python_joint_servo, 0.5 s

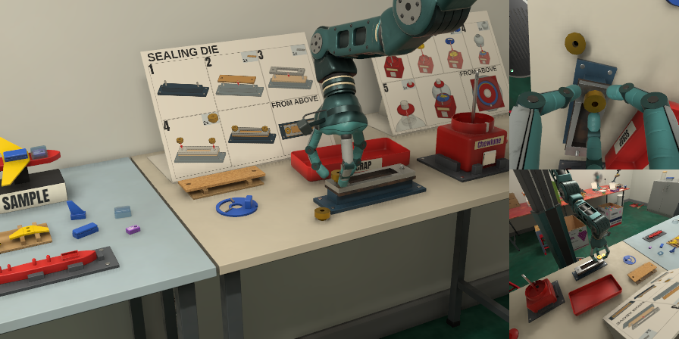R joints 20 38 38 13 -110 22, 495 -133 68, 5 -5 -100, 75 -66 7, 40, tips 0 -28 153, 24 14 152, -25 14 153. Torso joints 810. Base. Camera -109 801 517, 61 -70 -37, -76 -65 -4
arm.servo_j([0.350, 0.668, 0.666, 0.219, -1.919, 0.383])
arm.gripper.move(0.040)
arm.move_thumb(0.000, -0.028, 0.153)
arm.move_index(0.024, 0.014, 0.152)
arm.move_middle(-0.025, 0.014, 0.153)
torso.move(0.810)
base.move(0.000, 0.000, 0.000)

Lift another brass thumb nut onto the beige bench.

arm.servo_j([0.431, 0.465, 1.038, 0.613, -1.630, 1.370])
arm.move_middle(-0.024, 0.015, 0.152)
